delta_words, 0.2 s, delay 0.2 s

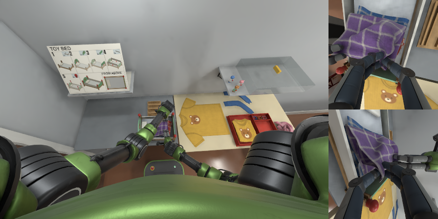R 8 926 287, -16 49 86, -1 -87 50, 0, tips 0 -8 146, 12 5 147, -12 6 148. L 4 930 403, -6 96 -26, -8 25 96, 0, tips 0 4 147, 12 -7 148, -12 -8 147. Base. Camera 1063, 0 88 47, 100 0 0

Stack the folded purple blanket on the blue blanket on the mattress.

R right 7 down 1 near 1t500518491i500487494m500485493 L right 6 down 4 tipaway 0t500481490i500516493m500515493 B500500500
